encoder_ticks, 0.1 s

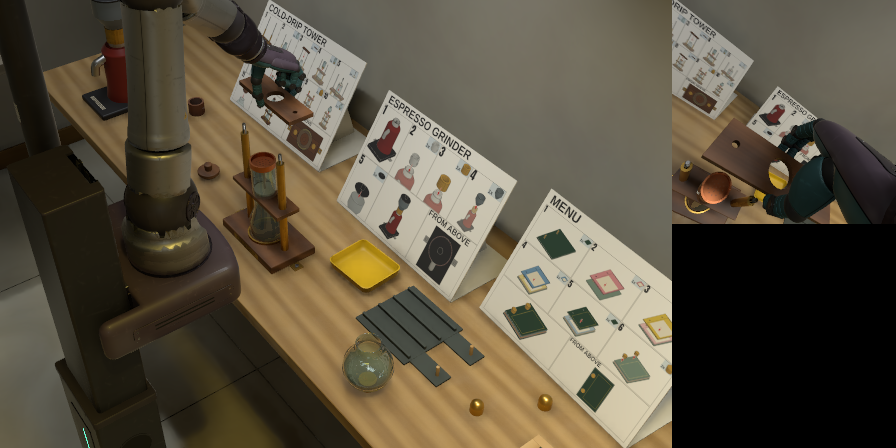R joints -37 11 5 115 -48 34 78, 435 247 407, 0 1 -100, 100 0 0, 53, tips 15 10 124, 24 78 126, 7 78 125, -10 42 56, -22 41 51. Torso joints 824. Base. Camera -359 -1049 1377, 44 61 -65, 81 -59 0
1631,2174,2107,3362,1501,2430,2938,53,15,10,124,24,78,126,7,78,125,-10,42,56,-22,41,51,824,0,0,2048

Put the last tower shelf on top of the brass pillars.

1564,2248,2098,3357,1409,2423,3089,38,15,31,121,23,67,123,6,67,122,-10,42,56,-21,41,51,824,0,0,2048
